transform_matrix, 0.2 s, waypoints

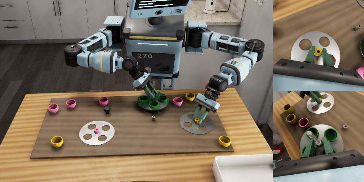R 436 26 83, 20 63 -75, 95 -32 -1, 30. L 557 253 32, 50 -44 -74, -65 -76 1, 25. Base. Camera 1614 87 920, -82 -10 -57, -12 99 -1
right matrix: 0.241 0.949 0.204 0.436 0.711 -0.315 0.628 0.026 0.660 -0.006 -0.751 0.083; gripper: 0.030
left matrix: 0.570 -0.649 0.504 0.557 -0.476 -0.761 -0.441 0.253 0.670 0.011 -0.742 0.032; gripper: 0.025
base: 0.000 0.000 0.000

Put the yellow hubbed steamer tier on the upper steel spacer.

right matrix: 0.241 0.949 0.203 0.436 0.712 -0.315 0.628 0.025 0.660 -0.006 -0.751 0.083
left matrix: 0.570 -0.649 0.504 0.556 -0.475 -0.761 -0.442 0.253 0.670 0.012 -0.742 0.033; gripper: 0.000
